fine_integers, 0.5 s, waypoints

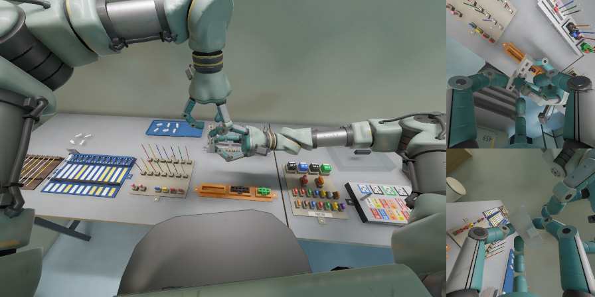R 424 -11 237, 0 100 9, 86 -5 51, 26, tips 0 -18 144, 28 14 147, -13 4 142. L 428 -9 288, -6 0 -100, 87 -49 -5, 45, tips 0 31 133, 26 -15 133, -26 -15 133. Base. Camera 105 -9 561, 67 -6 -74, -9 -100 0
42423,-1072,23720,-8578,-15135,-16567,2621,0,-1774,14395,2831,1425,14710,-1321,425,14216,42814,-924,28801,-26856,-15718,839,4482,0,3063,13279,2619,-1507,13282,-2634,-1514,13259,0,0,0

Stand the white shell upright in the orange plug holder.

42439,-1081,23713,-8586,-15142,-16562,1096,-100,-1386,14236,1320,320,14092,-788,855,14118,42548,-786,24824,-27444,-15688,-129,4484,0,3022,13327,2640,-1529,13294,-2676,-1492,13300,2,11,0
